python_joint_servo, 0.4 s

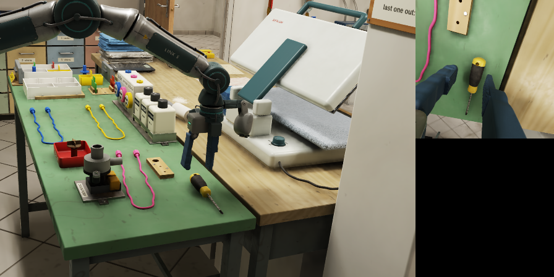R joints 16 63 56 0 61 80, 734 -206 71, 0 0 -100, 99 -11 0, 54. Torso joints 246. Base. Camera 75 -1369 640, 46 82 -35, 88 -46 8
arm.servo_j([0.283, 1.106, 0.969, -0.004, 1.058, 1.398])
arm.gripper.move(0.054)
torso.move(0.246)
base.move(0.000, 0.000, 0.000)

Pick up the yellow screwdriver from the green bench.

arm.servo_j([0.285, 1.167, 0.972, -0.003, 0.995, 1.379])
